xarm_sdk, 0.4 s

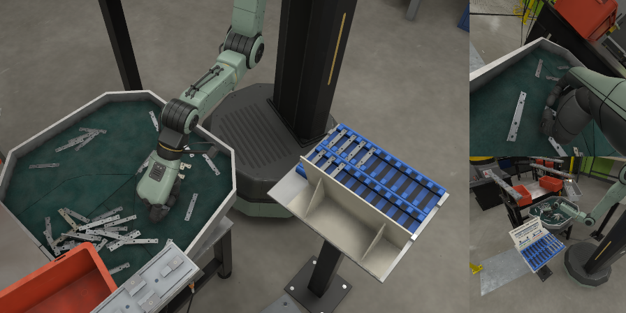R 535 347 -3, 3 2 -100, 84 53 4, 2, tips 22 41 128, 25 69 130, 8 54 76, -13 52 68. Base. Camera 620 923 1010, -26 -52 -81, -89 45 -1
arm.set_servo_cartesian([534.9, 346.9, -2.6, 177.8, 0.1, 122.3])
arm.set_gripper_position(11)
arm.move_thumb(21.9, 41.0, 128.2)
arm.move_index(24.8, 69.1, 130.3)
arm.move_middle(8.2, 54.1, 75.6)
arm.move_ring(-13.3, 52.2, 67.5)
base.move(0.0, 0.0, 0.0)

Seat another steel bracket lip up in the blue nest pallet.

arm.set_servo_cartesian([535.4, 346.7, -3.0, 177.8, 0.1, 122.3])
arm.set_gripper_position(102)
arm.move_thumb(21.8, 33.0, 128.6)
arm.move_index(23.3, 78.3, 130.7)
arm.move_middle(8.2, 52.9, 86.3)
arm.move_ring(-13.3, 48.4, 77.8)
